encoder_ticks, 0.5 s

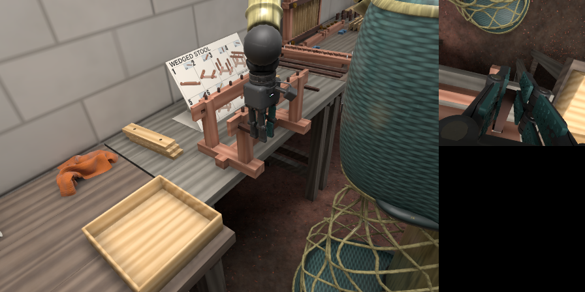R joints 138 8 62 135 -62 -48 -54, 388 101 998, 2 -1 -100, 38 93 0, 18. Torso joints 620. Base. Camera 199 738 1438, 37 -72 -59, -92 -38 -10
3620,2135,2750,3580,1345,1505,1430,18,620,0,0,2048

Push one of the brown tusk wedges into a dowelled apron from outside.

3619,2138,2745,3578,1344,1503,1425,0,620,0,0,2048
